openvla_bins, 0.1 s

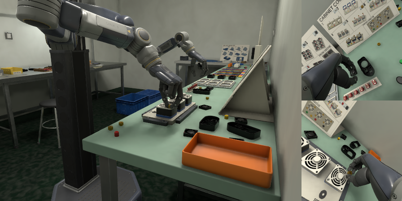R 67 11 725, -1 97 26, 91 11 -40, 6, tips 16 36 124, 23 58 125, 6 57 125, -11 43 56, -22 42 51. L 274 -150 1212, 0 97 26, -88 -12 45, 23, tips 15 -28 124, 24 -66 126, 6 -66 126, -10 -40 66, -21 -39 59. Base. Camera 267, 0 -97 -26

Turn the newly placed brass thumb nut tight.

128 128 128 128 169 139 0 128 128 128 128 128 128 128 128 128 128 128 128 128 128 128 128 128 128 128 128 128 60 128 128 128 128 128 128 128 128 128 128 128 128 128 128 128 128 128 128
